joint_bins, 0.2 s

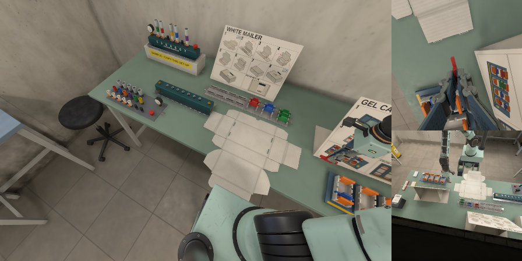R joints 57 37 38 109 -31 45 -90, 442 -212 120, -1 1 -100, 100 -3 -1, 5. Torso joints 401. Base. Camera -21 167 701, 45 25 -86, 48 -88 0

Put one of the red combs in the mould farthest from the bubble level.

150 132 131 125 124 130 111 0 129 128 128 128
